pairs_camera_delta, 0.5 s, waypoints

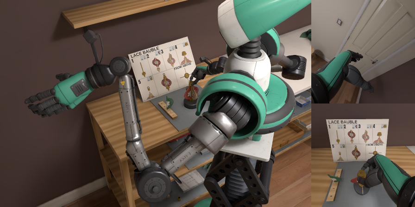R 203 -121 1645, -52 73 44, -16 -59 79, 13, tips 16 27 125, 16 65 125, 6 45 65, -10 43 57, -21 42 52. L -300 -39 803, -81 2 58, 44 -64 63, 96, tips 15 12 123, 21 -106 124, 4 -106 125, -13 -107 122, -28 -104 102. Base. Camera 1875, -6 -80 -60

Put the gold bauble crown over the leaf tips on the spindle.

R: position x=+2 y=+13 z=+10 rotation rx=+0.0 ry=+0.0 rz=+0.1 grip=-13 thumb thumb_x=+1 thumb_y=+6 thumb_z=-1 index index_x=+1 index_y=-6 index_z=-1 middle middle_x=+0 middle_y=+0 middle_z=+0 ring ring_x=+0 ring_y=+0 ring_z=+0 little little_x=+0 little_y=+0 little_z=+0 | L: position x=+0 y=+0 z=+0
